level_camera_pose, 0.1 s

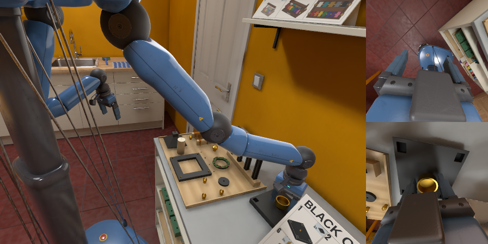R 421 622 529, 0 100 0, 70 0 -71, 56. L -360 513 979, 11 98 18, 85 0 -52, 94. Base. Camera 671, 3 48 88, 100 -6 0
R605655382500600500570500429056 L410628495511598518585500448094 B500500500

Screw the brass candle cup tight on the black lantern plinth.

R605655382500600500576500435056
